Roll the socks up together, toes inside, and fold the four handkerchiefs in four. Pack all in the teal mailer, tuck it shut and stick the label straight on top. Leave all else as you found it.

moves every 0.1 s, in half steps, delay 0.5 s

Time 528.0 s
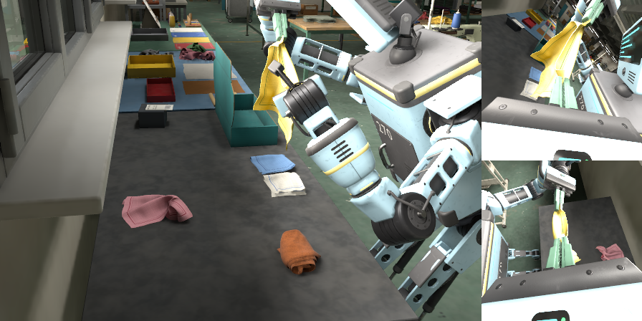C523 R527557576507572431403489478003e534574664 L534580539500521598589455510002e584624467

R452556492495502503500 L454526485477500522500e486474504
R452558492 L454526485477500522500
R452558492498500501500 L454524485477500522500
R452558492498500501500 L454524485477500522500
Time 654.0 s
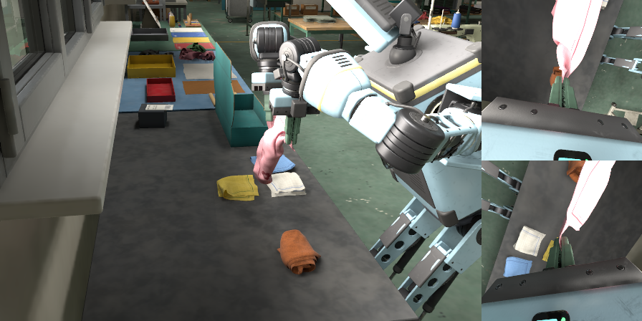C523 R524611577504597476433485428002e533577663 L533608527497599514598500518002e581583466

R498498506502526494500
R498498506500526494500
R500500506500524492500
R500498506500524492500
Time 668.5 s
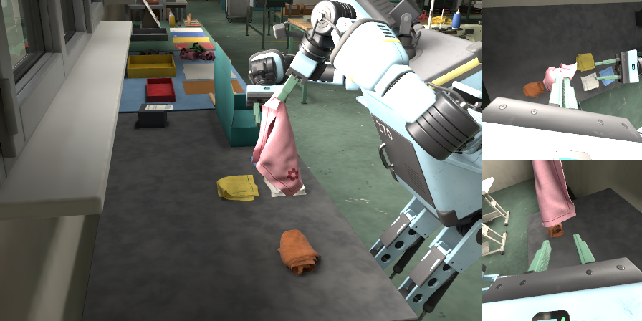C523 R522613571505548412400500495045e540602691 L526579525457586529524479595002e593572460

R497512497484496499500 L497478497512472489500
R497512497485498500500 L497480497512472489500
R497508495488498499500 L498484499513472491500
R498504493488498499497 L498490499513472491500
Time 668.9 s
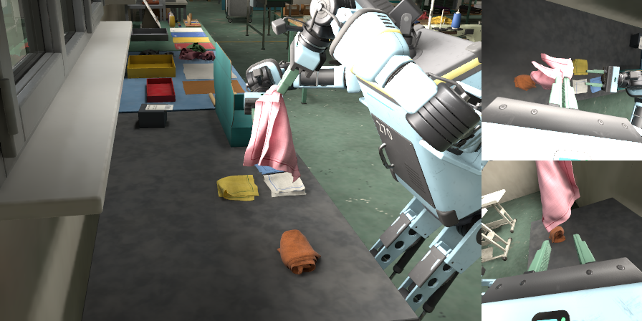C523 R521615571508538408400500492045e541608692 L525575525458586529504470595002e593569461

R499504489488498499500 L498492499513472491500
R499504489488498499497e502520492 L498492499513472491500
R501506490490500499500e504518493 L498492499513472491500
R500506492490500499500e505524491 L498492499514470489500
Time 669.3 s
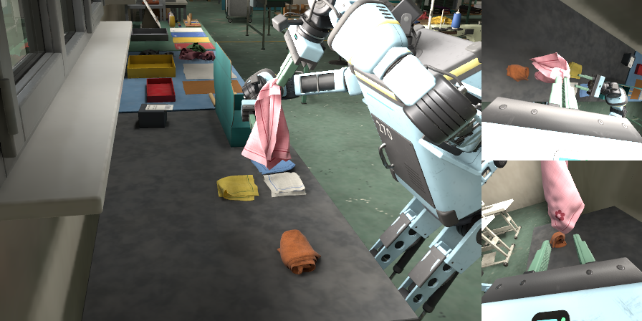C523 R520618570510527404401500489045e544618692 L525570524459587529479460589002e592566463

R500504492490498499500 L498492499515470490500
R499504489490498499497 L498494499515472492500
R499502489488498499500 L498492499513472491500e506488502
R500504492488498499500 L498494499513472491500
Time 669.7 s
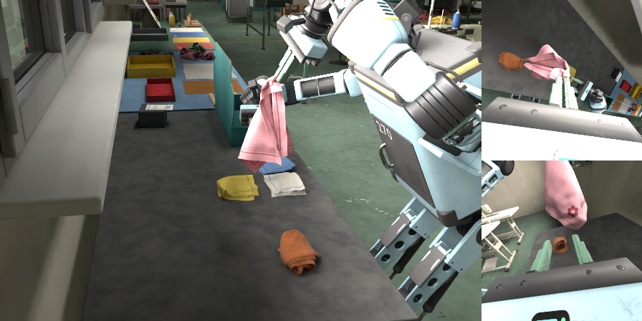C523 R520619568512518402401500488040e544623690 L524568524459587528458454578002e592565464

R500506492490498499500 L499492502513472491500
R500504492490500497500 L498494499513474491500
R500502494 L498496499508484494500
R499500498498500499500
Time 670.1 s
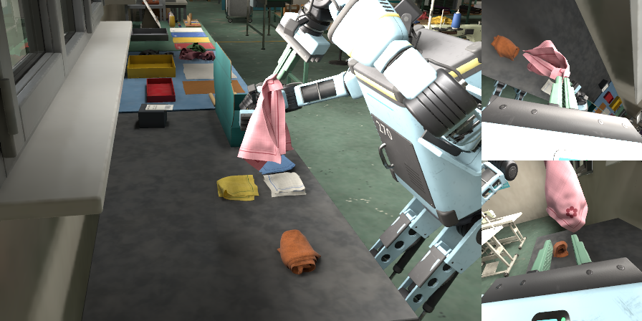C523 R520619566513510401401500487037e546629687 L524567524459586529439450561002e592563465

R500500500
hold
hold
hold
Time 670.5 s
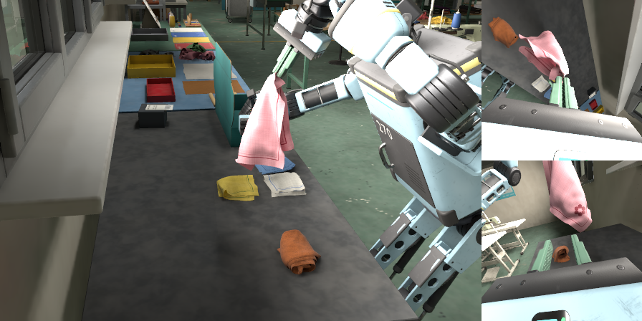C523 R520620564514504401401500486037e547634685 L523565524459586529427450546002e592562465

hold
hold
hold
hold
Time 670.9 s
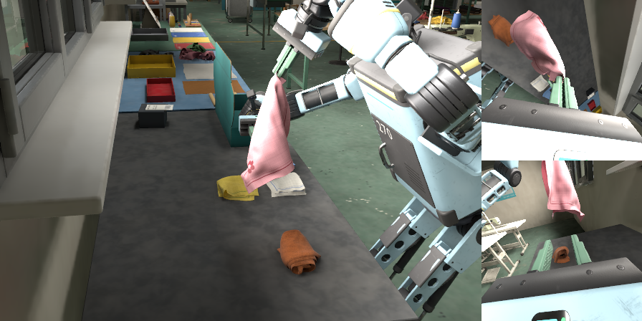C523 R520620564514503401401500486037e547635685 L523565524459586529426450545002e592562465

hold
hold
hold
hold
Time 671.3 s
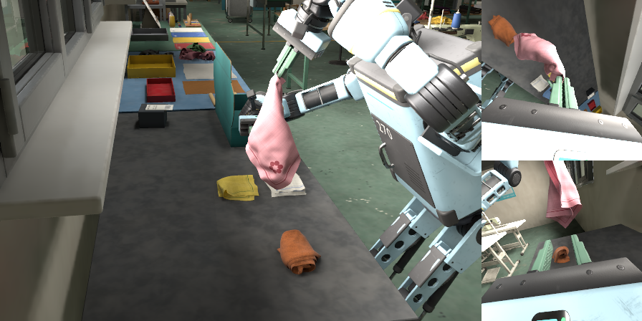C523 R520620564514503401401500486037e547635685 L523565524459586529426450545002e592562465

hold
hold
hold
hold
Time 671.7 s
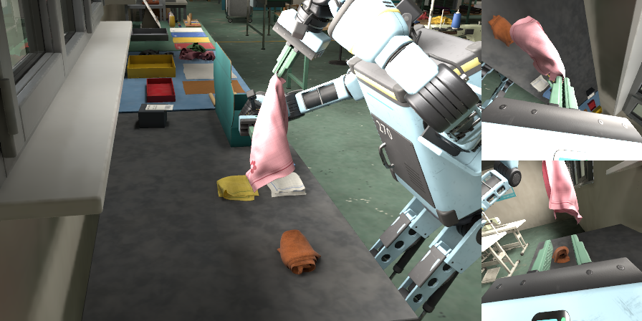C523 R520620564514503401401500486037e547635685 L523565524459586529426450545002e592562465

hold
hold
hold
hold
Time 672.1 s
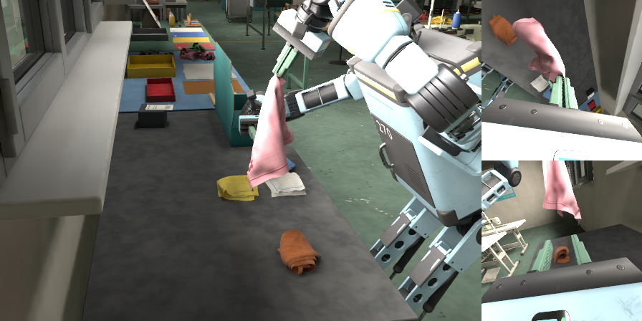C523 R520620564514504401401500486037e547635685 L523565524459586529426450545002e592562465

hold
hold
hold
hold
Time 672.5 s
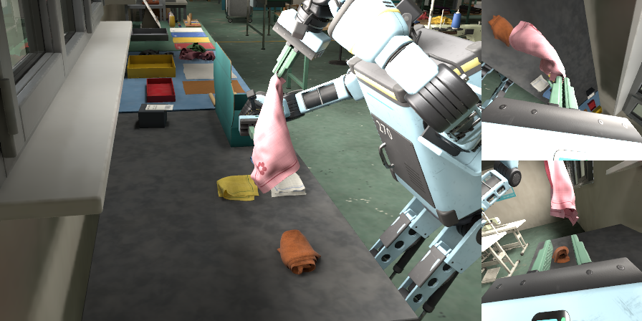C523 R520620564514504401401500486037e547635685 L523565524459586529426450545002e592562465

hold
hold
hold
hold
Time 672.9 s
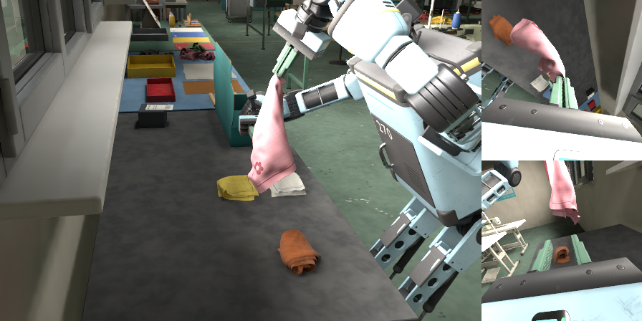C523 R520620564514503401401500486037e547635685 L523565524459586529426450545002e592562465

hold
hold
hold
hold
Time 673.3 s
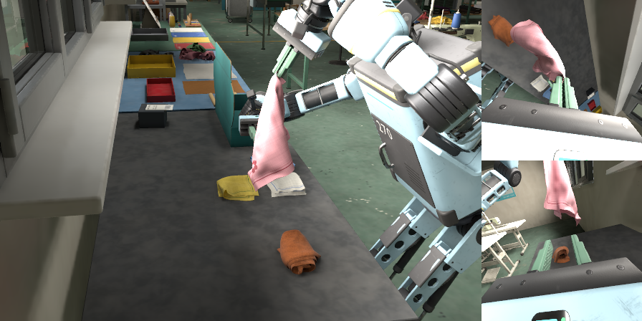C523 R520620564514503401401500486037e547635685 L523565524459586529426450545002e592562465

hold
hold
hold
hold
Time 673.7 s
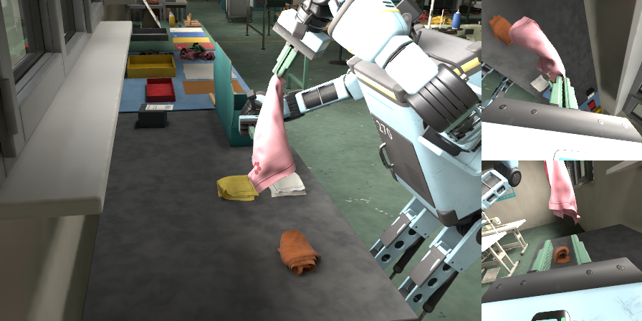C523 R520620564514503401401500486037e547635685 L523565524459586529426450545002e592562465

hold
hold
hold
hold
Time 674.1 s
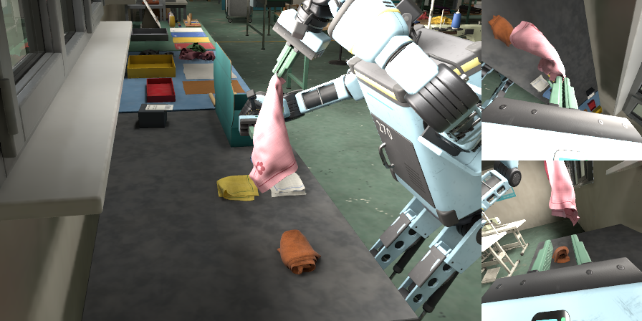C523 R520620564514503401401500486037e547635685 L523565524459586529426450545002e592562465

hold
hold
hold
hold
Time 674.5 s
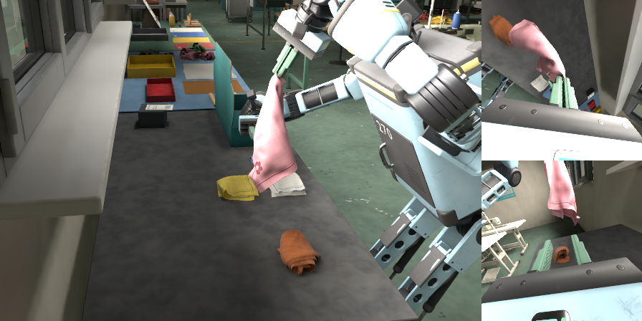C523 R520620564514503401401500486037e547635685 L523565524459586529426450545002e592562465

hold
hold
hold
hold
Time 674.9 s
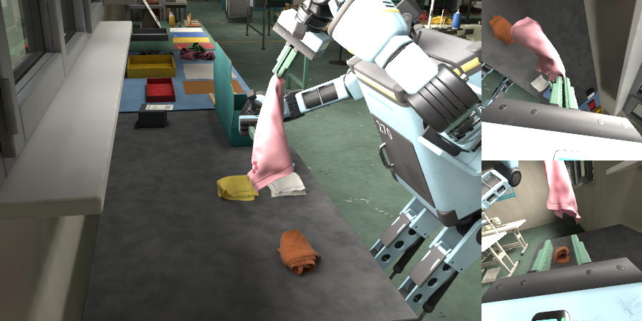C523 R520620564514503401401500486037e547635685 L523565524459586529426450545002e592562465

hold
hold
hold
hold
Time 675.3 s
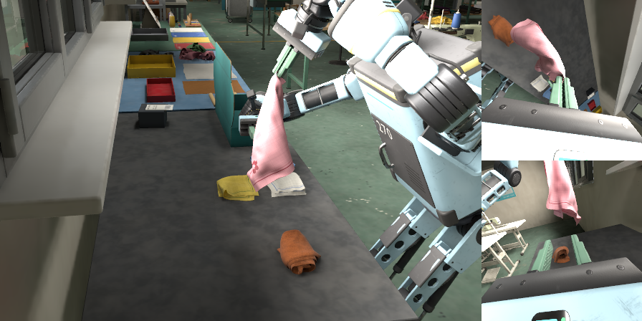C523 R520620564514503401401500486037e547635685 L523565524459586529426450545002e592562465

hold
hold
hold
hold
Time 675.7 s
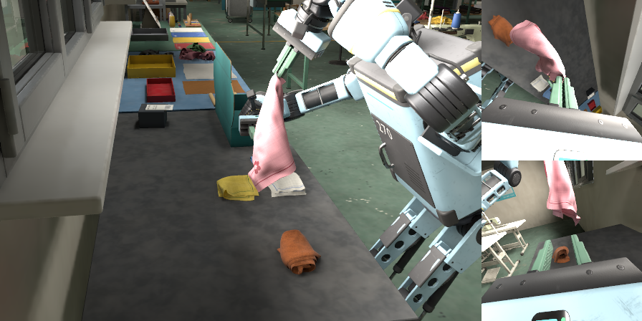C523 R520620564514503401401500486037e547635685 L523565524459586529426450545002e592562465

hold
hold
hold
R498500479494494498500
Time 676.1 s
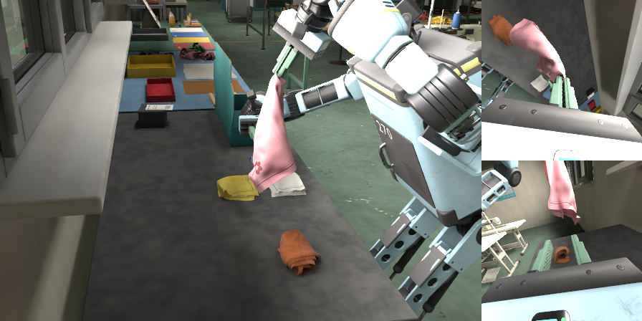C523 R520620564514503401401500486037e547635685 L523565524459586529426450545002e592562465

R496500457488488497497
R495502446485486496500
R494502448485486496500
R496502451487486496500e495522430
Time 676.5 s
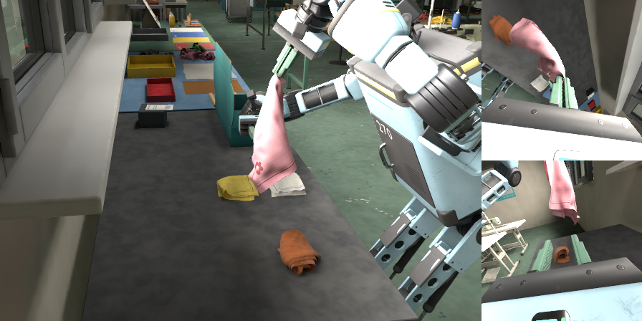C523 R520620564514503401401500486037e547635685 L523565524459586529426450545002e592562465

R495500453486488498500e493514431
R495500453486488498500
R495500453487488496500
R502498459492492498500 L500498500
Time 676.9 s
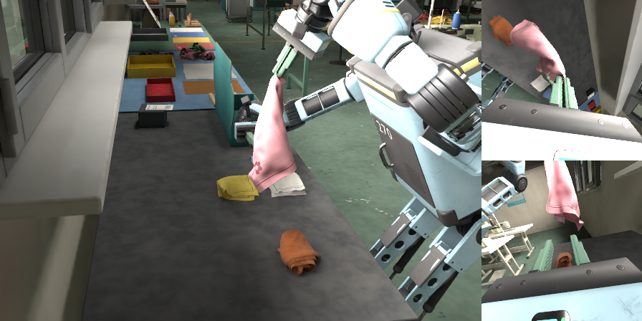C523 R519620554524493403403501476034e546642670 L523565524459586529426450545002e592562465

R508496465
R511492470500500500500
R513492470
R511492470
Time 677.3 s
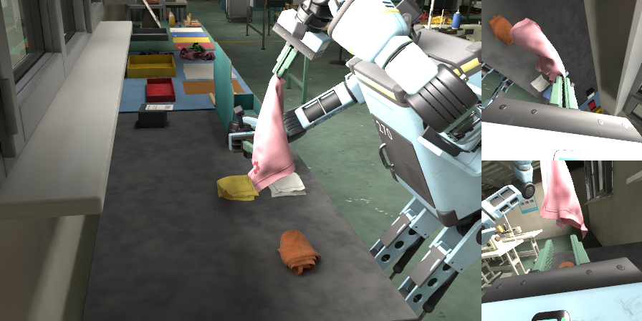C523 R517620544533482407406500467034e545645654 L523565524459586529426450545002e592562465

R511492470
R510492472e497492482
R513492470e495490482
R511494470e497492480
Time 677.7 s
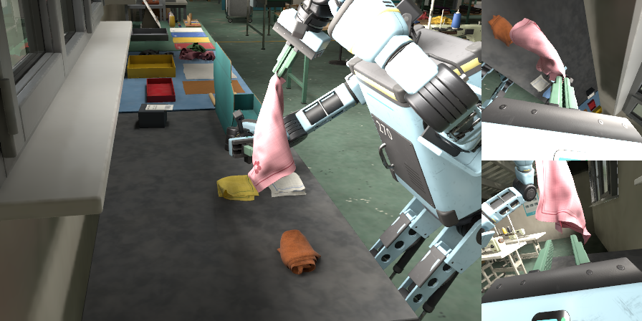C523 R519619538534481408406500465034e545645649 L523565524459586529426450545002e592562465

R511494470
R511492470
R510494472
R507496483
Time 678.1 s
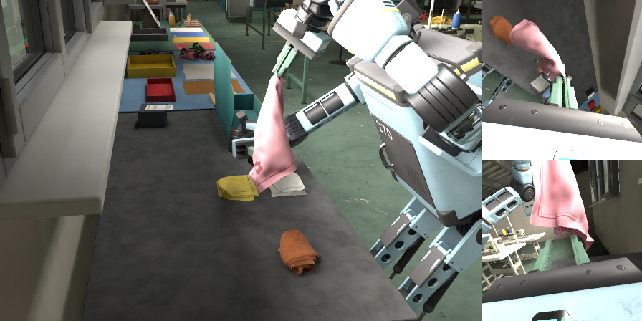C523 R521617531534481408406500465034e545644644 L523565524459586529426450545002e592562465

hold
L500500500
hold
hold
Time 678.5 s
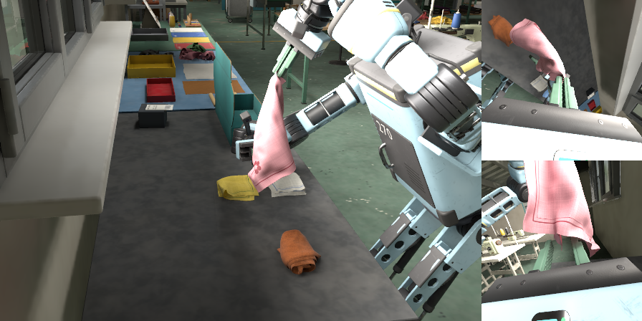C523 R524616525534481408406500466034e544642640 L523565524459586529426450545002e592562465

R500498500500500500497
R500496500500500500494
R499496502
R499496502
hold
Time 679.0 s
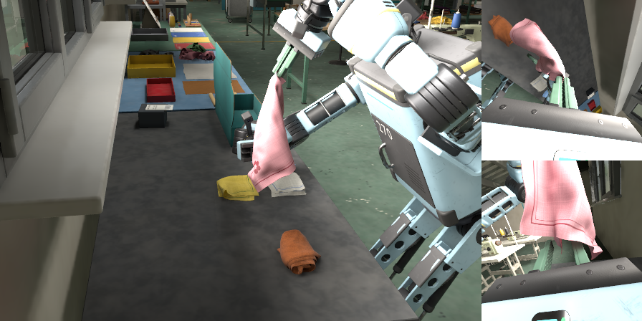C523 R524616523534481408406500466034e545642638 L523565524459586529426450545002e592562465

hold
R500500500500500500494
hold
R500500500500500500494
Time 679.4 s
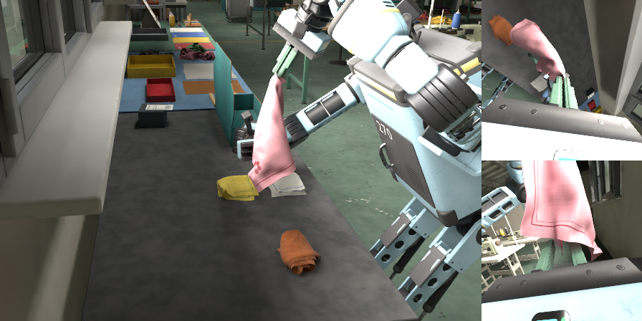C523 R524615523534481408406500466028e544642638 L523565524459586529426450545002e592562465

hold
R500500500500500500495
hold
R500500500500500500496
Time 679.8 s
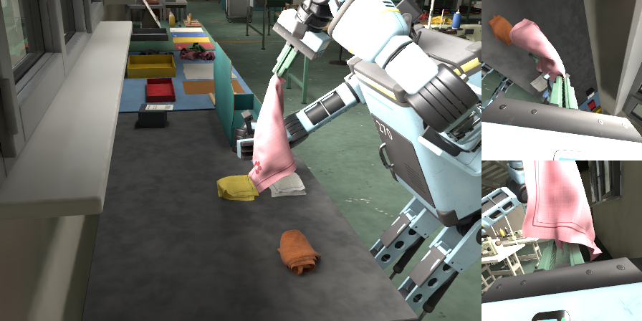C523 R524615523534481408406500466022e544642638 L523565524459586529426450545002e592562465

hold
hold
hold
R500500500500500500495
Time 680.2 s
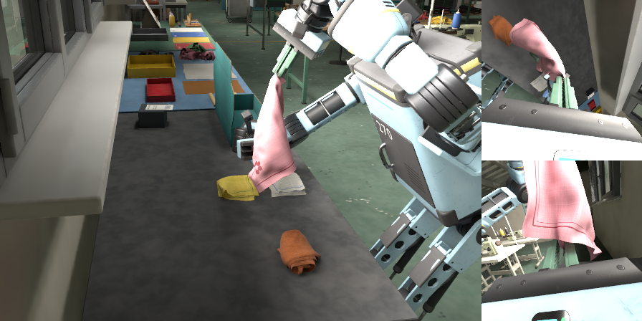C523 R524615523534481408406500466011e544642638 L523565524459586529426450545002e592562465

hold
hold
hold
hold
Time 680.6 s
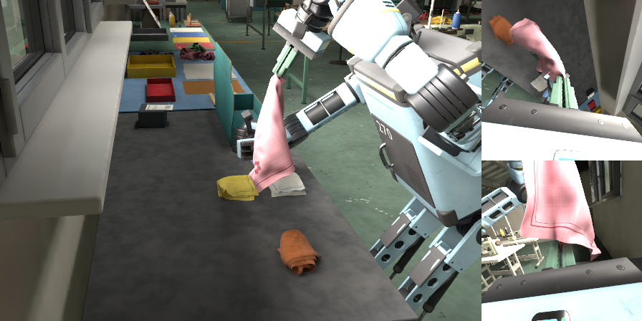C523 R524615523534481408406500466005e544642638 L523565524459586529426450545002e592562465

hold
hold
hold
R500500500500500500515
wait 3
R500500500500500500517
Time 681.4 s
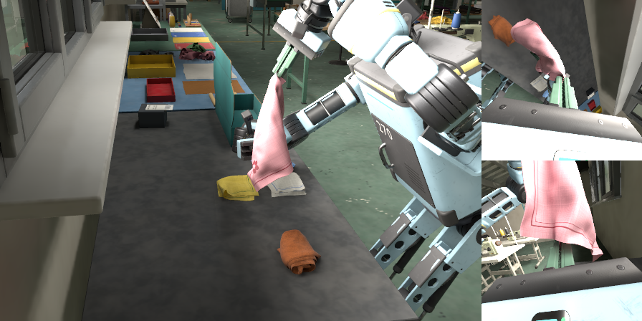C523 R524615523534481408406500466002e544642638 L523565524459586529426450545002e592562465

hold
hold
hold
R497502512
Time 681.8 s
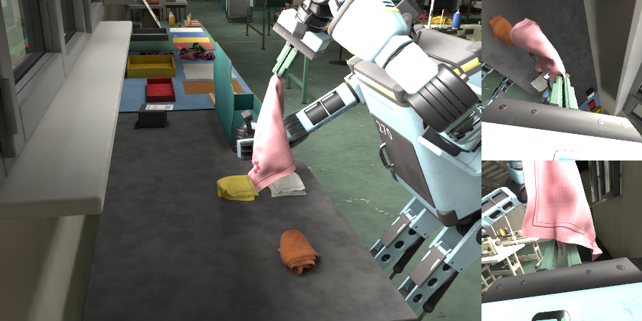C523 R524615523534481408406500466017e544642638 L523565524459586529426450545002e592562465

R489508532
R482512549
R480512555e498506543
R478510554e498504543
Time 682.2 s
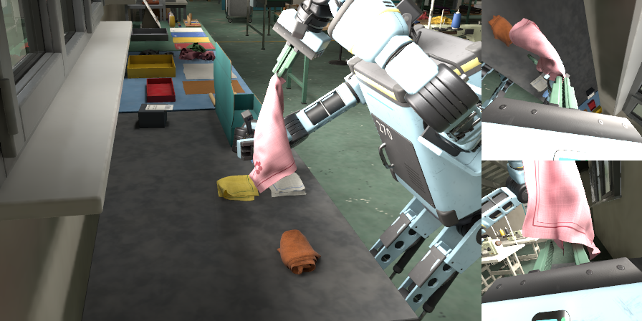C523 R524615523534481408406500466034e544642638 L523565524459586529426450545002e592562465

R480510553e501504538
R484506547500504500500e503504538 L500500500503492497500
R489500538504510501500 L500500500508482494500
R490496533506514502500 L500500500510476493500
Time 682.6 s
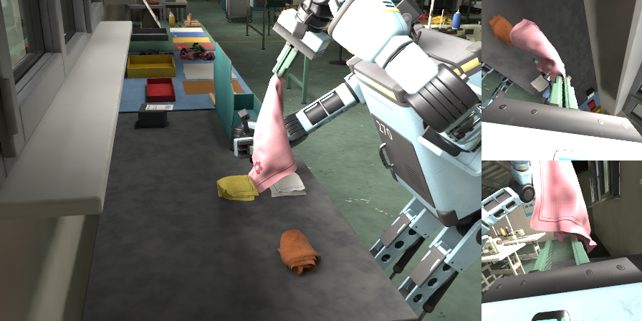C523 R521617532534481408406500466034e544643645 L523565524459586529426450545002e592562465

R491494531506514502500 L500500500513474491500
R492494529506514502500 L500500500513472491500
R492494529506516502500 L500500500513472491500
R493492525504514501500 L500500500513474491500
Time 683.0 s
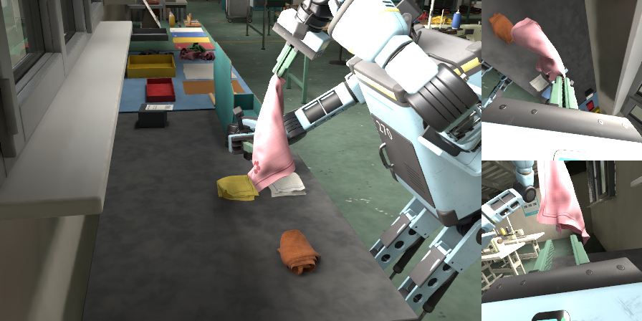C523 R518618543530482406405500469034e545644655 L523565524459587529422450539002e592562465

R495492517504510501500 L500500500513476491500e506492500
R497492510504508501500 L500500500511476491500
R498490508504508501500 L501500498510474493500
R500492506502506499500 L500500500510474493500
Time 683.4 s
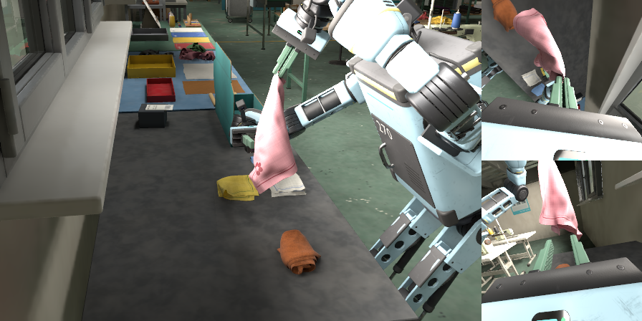C523 R516617549520487403402500480034e545643665 L523565524459586528414453517002e593561465

R500492508502506499500 L500498500513476491500
R500490508504508501500 L500500500513476491500
R498490508504508501500 L500500500513474491500
R498492508504508501500 L500500500510474493500
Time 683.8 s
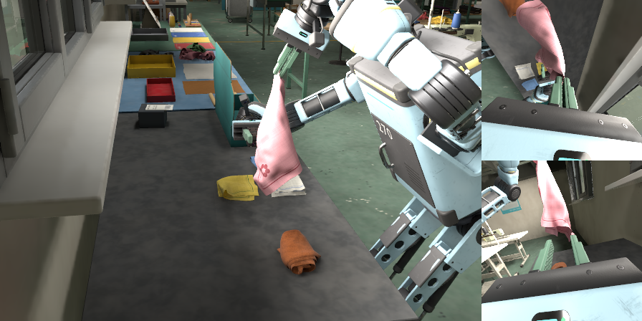C523 R515615552513490401401500487034e545640670 L523565524459587528409458497002e594560465

R498492508504508501500 L500500500510476493500
R500492508504508501500 L500500500513476491500
R500490506504506501500 L500500500513474491500
R498494506504506499500e491470516 L500500500508480494500
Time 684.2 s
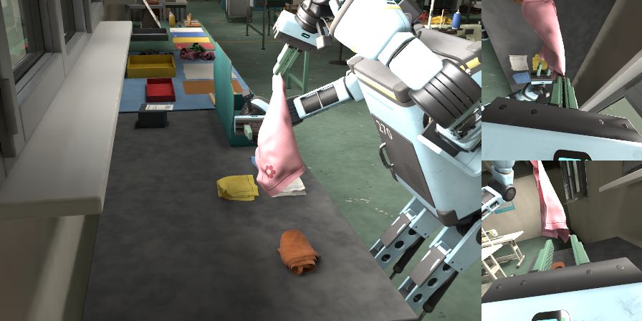C523 R515613553507493401400500493034e544637674 L523565524459586529410465476002e594560465

L500500500503490497500
R499500502500500500500
hold
hold
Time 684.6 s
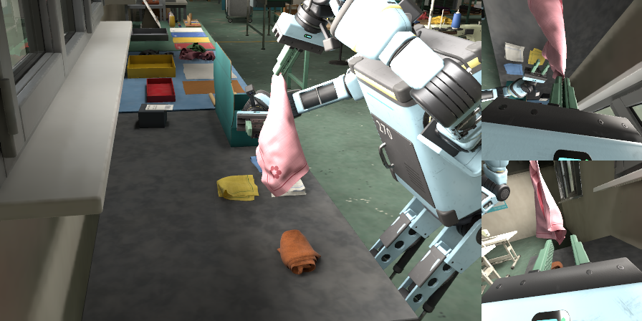C523 R515611555502496400400500498034e543631679 L523565524459586529414474456002e594559465

hold
hold
hold
hold
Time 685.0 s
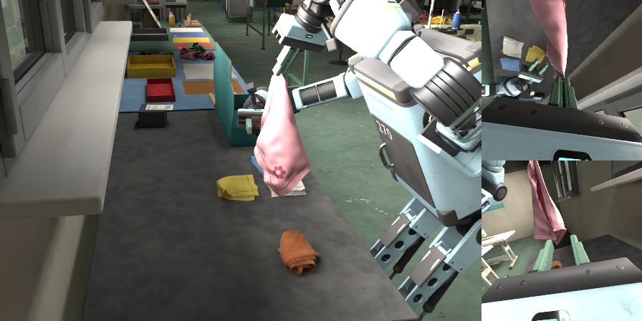C523 R515611556500496400400500500034e542630680 L523565524459587528416476452002e594559465

hold
hold
hold
hold
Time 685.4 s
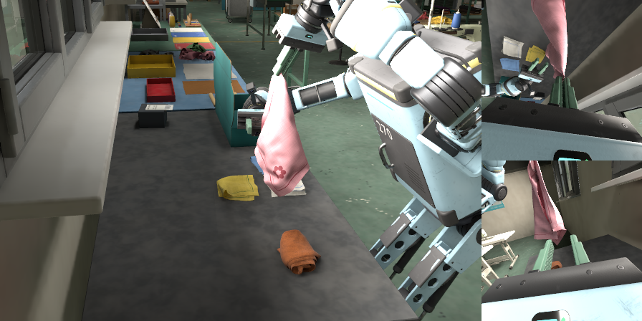C523 R515611556500496400400500500034e542630680 L523565524459587528416476452002e594559465

hold
hold
hold
hold
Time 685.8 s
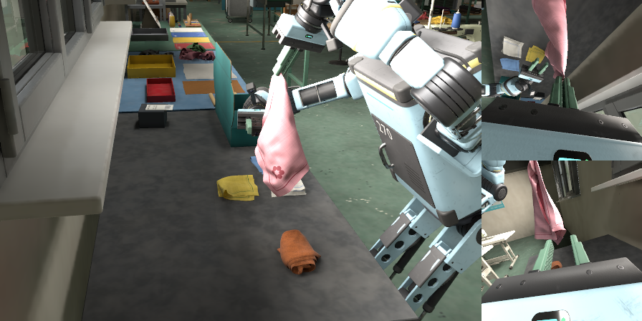C523 R515611556500496400400500500034e542630680 L523565524459587528416476452002e594559465

hold
hold
hold
R504482485498496499500
